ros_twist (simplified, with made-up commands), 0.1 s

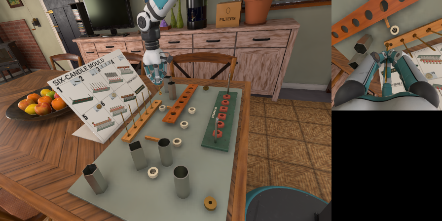R 737 -19 144, 0 0 -100, 92 40 0, 0, tips 0 -7 148, 8 -2 147, 5 7 148, -3 7 151, -9 -2 147. Base. Camera 275 525 455, 52 -64 -56, -82 -56 -12

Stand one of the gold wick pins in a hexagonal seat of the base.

twist: {linear: {x: -0.184, y: -0.121, z: 0.007}, angular: {x: -0.02, y: -0.06, z: -0.31}}
gripper: {position: 0.000}
thumb: {thumb_x: 0.000, thumb_y: 0.000, thumb_z: 0.000}
index: {index_x: 0.000, index_y: 0.000, index_z: 0.000}
middle: {middle_x: 0.000, middle_y: 0.000, middle_z: 0.000}
ring: {ring_x: 0.000, ring_y: 0.000, ring_z: 0.000}
little: {little_x: 0.000, little_y: 0.000, little_z: 0.000}
cmd_vel: {linear: {x: 0.000, y: 0.000}, angular: {z: 0.00}}
